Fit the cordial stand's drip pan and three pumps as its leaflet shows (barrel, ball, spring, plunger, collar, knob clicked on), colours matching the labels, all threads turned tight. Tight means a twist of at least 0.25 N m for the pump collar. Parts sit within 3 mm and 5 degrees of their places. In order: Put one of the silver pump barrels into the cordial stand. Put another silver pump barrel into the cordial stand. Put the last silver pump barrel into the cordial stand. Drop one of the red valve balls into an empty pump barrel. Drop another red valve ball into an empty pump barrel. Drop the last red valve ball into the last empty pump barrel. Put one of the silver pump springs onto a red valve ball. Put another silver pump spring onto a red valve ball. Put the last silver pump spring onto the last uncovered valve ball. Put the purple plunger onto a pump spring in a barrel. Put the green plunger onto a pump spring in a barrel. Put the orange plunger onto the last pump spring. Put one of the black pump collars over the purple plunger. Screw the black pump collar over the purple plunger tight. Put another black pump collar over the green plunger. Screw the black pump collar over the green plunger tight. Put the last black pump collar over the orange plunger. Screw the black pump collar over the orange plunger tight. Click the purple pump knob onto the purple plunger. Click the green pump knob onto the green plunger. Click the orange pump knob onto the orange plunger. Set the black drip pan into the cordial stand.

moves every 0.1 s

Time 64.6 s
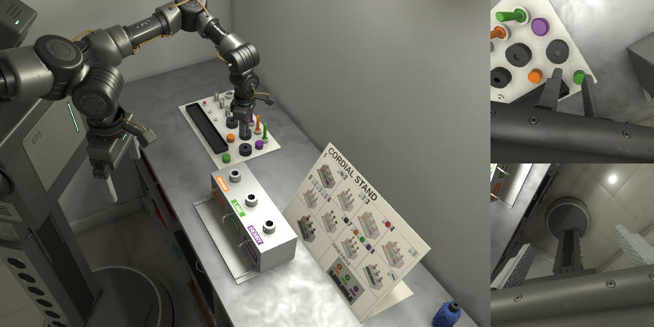C546 R438668402500600500479500402110e383588361 L499759540500600499470499404028e458665574

L481513558501492500500
L479513558501492500500
L478514557501492500500e465507533
L476513556500492500500
L475513555500492500500
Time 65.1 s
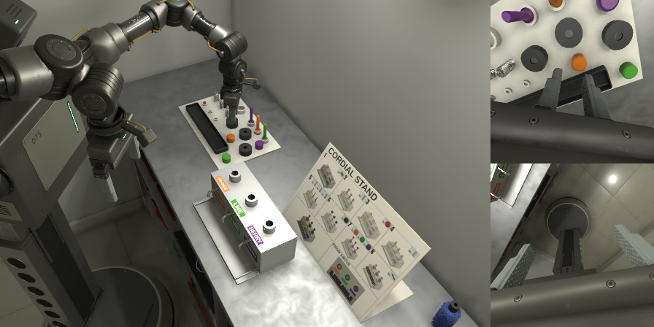C546 R438668402500600500479500402110e383588361 L489765567500600500483500401028e442669591

L473514554500492500500
L472514554500492500500
L470514553500492500500
L469514552500493500500
L467514551501493500500
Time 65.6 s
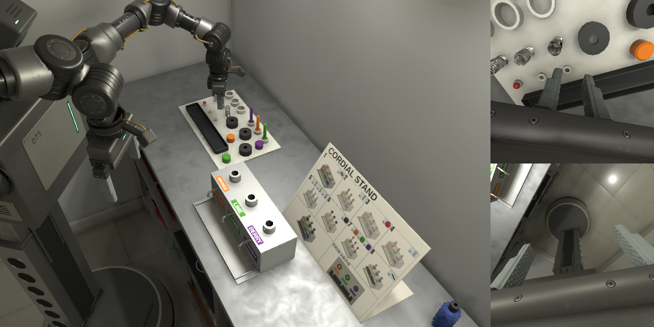C546 R438668402500600500479500402110e383588361 L475772592500600499496499400028e424675602

L465514550501492500500
L465514548501492500500
L466513546500493500500
L471511537500495500500
L479508527500496500500
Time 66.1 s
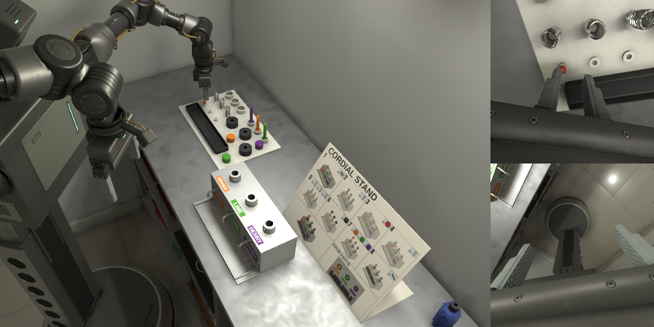C546 R438668402500600500479500402110e383588361 L460778613500600499507499400028e408678608

L489504514
L496501505
hold
hold
hold
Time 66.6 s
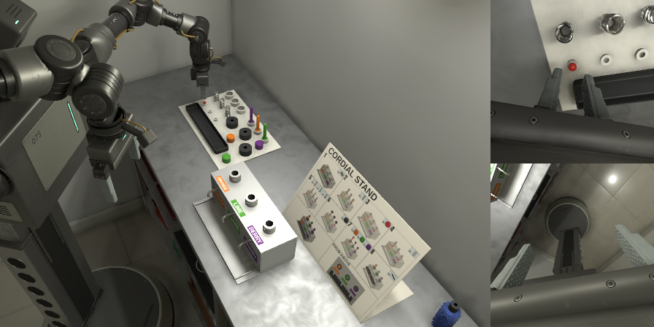C546 R438668401500600500478500402110e383588361 L458779616500600500508500400028e406679608

L500508500
L500516500
L499521499
L500520499
L500516499
